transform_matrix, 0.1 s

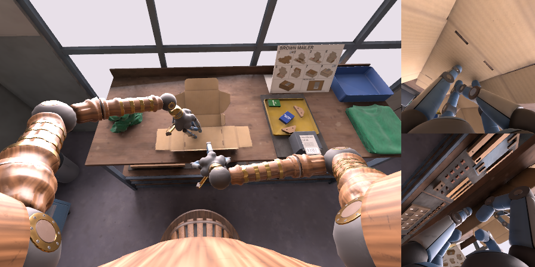R 463 -59 44, 60 7 -80, 79 10 60, 14, tips 0 0 179, 34 0 132, 0 34 132, -35 0 132. L 653 24 30, 0 -39 -92, 0 92 -39, 0, tips 0 -26 162, 32 -4 190, -1 -35 190, -31 -4 189. Base. Head -2 59. Camera 101 -2 909, 52 -2 -85, -3 -100 0
right matrix: -0.121 0.793 0.597 0.463 0.993 0.095 0.074 -0.059 0.002 0.601 -0.799 0.044; gripper: 0.014; thumb: 0.000 0.000 0.179; index: 0.034 0.000 0.132; middle: 0.000 0.034 0.132; ring: -0.035 0.000 0.132
left matrix: -1.000 -0.003 0.000 0.653 -0.003 0.921 -0.389 0.024 0.001 -0.389 -0.921 0.030; gripper: 0.000; thumb: 0.000 -0.026 0.162; index: 0.032 -0.004 0.190; middle: -0.001 -0.035 0.190; ring: -0.031 -0.004 0.189
base: 0.000 0.000 0.000
head: -0.031 1.023

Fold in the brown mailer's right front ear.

right matrix: -0.172 0.788 0.591 0.463 0.985 0.137 0.105 -0.060 0.002 0.600 -0.800 0.047; index: 0.035 0.000 0.132
left matrix: -1.000 0.002 -0.004 0.652 0.003 0.927 -0.374 0.025 0.003 -0.374 -0.927 0.016; thumb: 0.000 -0.028 0.160; index: 0.033 0.007 0.190; middle: -0.001 -0.033 0.190; ring: -0.044 0.001 0.192
